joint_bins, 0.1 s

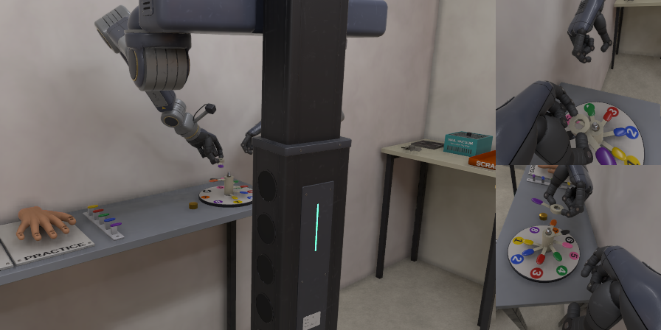R joints 44 58 -47 44 78 -103 -72, 504 -319 836, -32 11 -94, 34 94 0, 26, tips 16 19 107, 16 75 107, 6 44 74, -10 41 66, -21 39 60. L joints -5 101 -146 77 -132 -12 -75, 459 -138 844, -32 -34 -88, -71 70 -1, 15, tips 17 -25 106, 17 -66 107, 6 -45 65, -10 -42 58, -22 -41 53. Torso joints 556. Base. Camera -789 551 1213, 81 -52 -26, -54 -84 1

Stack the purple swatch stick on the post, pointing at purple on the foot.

128 128 128 128 128 128 128 69 128 128 128 128 128 128 128 128 128 128 128 128 128 128 128 123 123 128 115 104 113 143 32 128 128 128 128 128 128 128 128 128 128 128 128 128 128 128 128 128 128 128
